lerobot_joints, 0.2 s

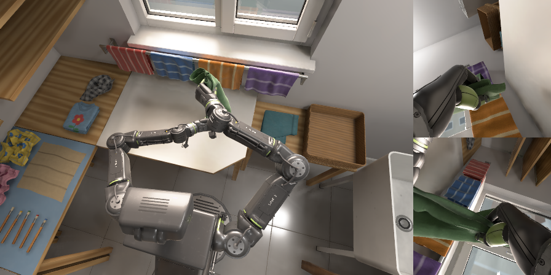R joints 110 28 -78 102 56 -60 -17, 574 -10 1186, 89 -16 -42, 18 98 1, 1, tips 14 36 126, 19 51 126, 5 52 126, -12 46 120, -28 53 109. L joints 72 35 -78 112 21 -39 -19, 571 -2 954, 94 -5 -34, 5 100 0, 0, tips 15 -36 125, 21 -53 126, 4 -50 127, -12 -47 122, -28 -49 109. Torso joints 331. Base. Camera 80 -161 1887, 36 16 -92, 24 -97 -7
{"right_j1.pos": 109.6, "right_j2.pos": 28.3, "right_j3.pos": -77.9, "right_j4.pos": 101.6, "right_j5.pos": 56.4, "right_j6.pos": -60.0, "right_j7.pos": -17.3, "right_grip.pos": 1, "right_thumb_x.pos": 14.4, "right_thumb_y.pos": 35.8, "right_thumb_z.pos": 125.7, "right_index_x.pos": 19.5, "right_index_y.pos": 51.1, "right_index_z.pos": 125.7, "right_middle_x.pos": 5.0, "right_middle_y.pos": 51.7, "right_middle_z.pos": 125.9, "right_ring_x.pos": -12.0, "right_ring_y.pos": 46.2, "right_ring_z.pos": 120.4, "right_little_x.pos": -27.7, "right_little_y.pos": 53.3, "right_little_z.pos": 108.7, "left_j1.pos": 72.0, "left_j2.pos": 35.4, "left_j3.pos": -78.5, "left_j4.pos": 111.6, "left_j5.pos": 21.5, "left_j6.pos": -38.8, "left_j7.pos": -19.3, "left_grip.pos": 0, "left_thumb_x.pos": 15.0, "left_thumb_y.pos": -36.4, "left_thumb_z.pos": 125.1, "left_index_x.pos": 20.6, "left_index_y.pos": -52.8, "left_index_z.pos": 126.1, "left_middle_x.pos": 4.5, "left_middle_y.pos": -49.6, "left_middle_z.pos": 126.6, "left_ring_x.pos": -12.2, "left_ring_y.pos": -46.9, "left_ring_z.pos": 122.2, "left_little_x.pos": -28.0, "left_little_y.pos": -49.2, "left_little_z.pos": 109.4, "t1.pos": 331.3, "forward.pos": 0.0, "left.pos": 0.0, "turn_left.pos": 0.0}

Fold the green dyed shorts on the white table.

{"right_j1.pos": 109.6, "right_j2.pos": 28.2, "right_j3.pos": -77.7, "right_j4.pos": 101.3, "right_j5.pos": 56.6, "right_j6.pos": -60.1, "right_j7.pos": -17.0, "right_grip.pos": 0, "right_thumb_x.pos": 17.6, "right_thumb_y.pos": 63.5, "right_thumb_z.pos": 114.8, "right_index_x.pos": 19.3, "right_index_y.pos": 35.7, "right_index_z.pos": 119.0, "right_middle_x.pos": 4.5, "right_middle_y.pos": 44.5, "right_middle_z.pos": 122.6, "right_ring_x.pos": -12.5, "right_ring_y.pos": 46.0, "right_ring_z.pos": 120.5, "right_little_x.pos": -27.1, "right_little_y.pos": 52.7, "right_little_z.pos": 108.8, "left_j1.pos": 72.7, "left_j2.pos": 35.8, "left_j3.pos": -78.9, "left_j4.pos": 111.8, "left_j5.pos": 22.3, "left_j6.pos": -38.7, "left_j7.pos": -19.8, "left_grip.pos": 0, "left_thumb_x.pos": 17.9, "left_thumb_y.pos": -61.1, "left_thumb_z.pos": 115.0, "left_index_x.pos": 19.6, "left_index_y.pos": -38.8, "left_index_z.pos": 120.5, "left_middle_x.pos": 4.9, "left_middle_y.pos": -41.0, "left_middle_z.pos": 121.8, "left_ring_x.pos": -12.1, "left_ring_y.pos": -47.5, "left_ring_z.pos": 122.0, "left_little_x.pos": -27.7, "left_little_y.pos": -49.9, "left_little_z.pos": 109.4, "t1.pos": 331.3, "forward.pos": -0.2, "left.pos": 0.1, "turn_left.pos": 0.0}
